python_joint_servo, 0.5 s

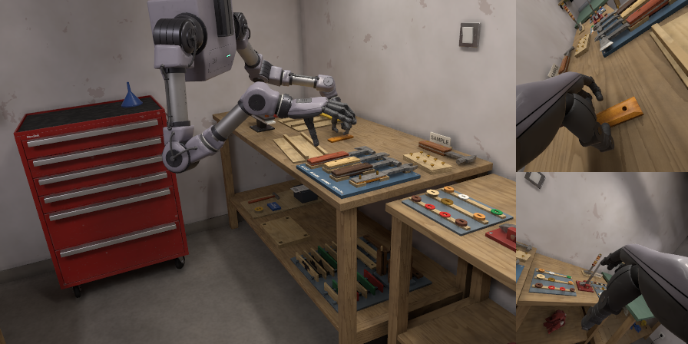R joints -5 12 136 18 -59 2, 494 -250 276, 53 18 -83, 82 13 56, 96, tips 15 -12 123, 26 105 124, 5 106 125, -16 106 122, -40 102 103. L joints -5 52 81 84 -56 -58, 406 529 26, 0 -1 -100, -79 62 0, 27, tips 15 -17 109, 24 -76 110, 5 -43 74, -11 -40 66, -27 -38 59. Torso joints 600. Base. Camera 670 -1361 606, -32 88 -36, 95 31 -8
right.servo_j([-0.087, 0.206, 2.375, 0.316, -1.029, 0.044])
right.gripper.move(0.096)
right.move_thumb(0.015, -0.012, 0.123)
right.move_index(0.026, 0.105, 0.124)
right.move_middle(0.005, 0.106, 0.125)
right.move_ring(-0.016, 0.106, 0.122)
right.move_little(-0.040, 0.102, 0.103)
left.servo_j([-0.092, 0.906, 1.416, 1.473, -0.970, -1.005])
left.gripper.move(0.027)
left.move_thumb(0.015, -0.017, 0.109)
left.move_index(0.024, -0.076, 0.110)
left.move_middle(0.005, -0.043, 0.074)
left.move_ring(-0.011, -0.040, 0.066)
left.move_little(-0.027, -0.038, 0.059)
torso.move(0.600)
base.move(0.000, 0.000, 0.000)

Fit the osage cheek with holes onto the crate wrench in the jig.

right.servo_j([-0.087, 0.208, 2.375, 0.317, -1.028, 0.045])
left.servo_j([-0.037, 0.830, 1.310, 1.437, -0.987, -1.093])
left.move_thumb(0.015, -0.018, 0.109)
left.move_index(0.023, -0.076, 0.109)
left.move_ring(-0.012, -0.040, 0.065)
